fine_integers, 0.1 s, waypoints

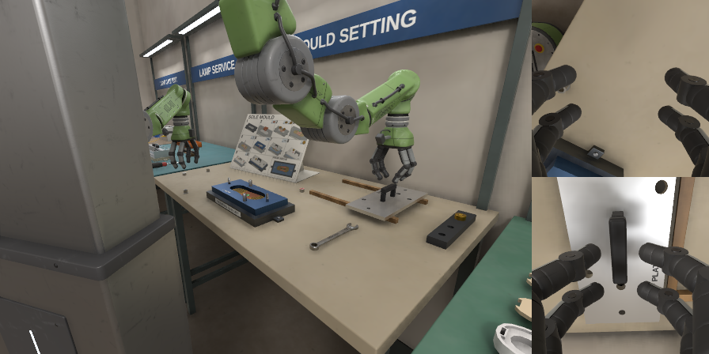R 492 -487 96, 0 0 -100, 58 81 0, 30, tips 19 -23 146, 18 23 146, -18 22 146, -18 -23 146. L 536 261 100, 0 0 -100, 100 2 0, 70, tips 18 43 147, 18 -43 147, -18 -43 147, -18 43 147. Base. Camera -314 -347 325, 91 29 -29, 29 -96 -3
49240,-48710,9648,9608,29868,10,2961,1868,-2270,14648,1842,2291,14627,-1842,2235,14638,-1842,-2296,14629,53650,26054,9996,22030,22397,68,7037,1831,4301,14683,1842,-4336,14675,-1842,-4266,14665,-1842,4276,14678,0,0,0

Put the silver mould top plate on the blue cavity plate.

49166,-48781,6491,9589,29930,-7,2993,1867,-2293,14653,1842,2326,14636,-1842,2271,14648,-1842,-2331,14638,53659,26058,9989,22003,22367,-23,7029,1831,4272,14686,1842,-4389,14675,-1842,-4256,14660,-1842,4206,14701,-11,-7,-1
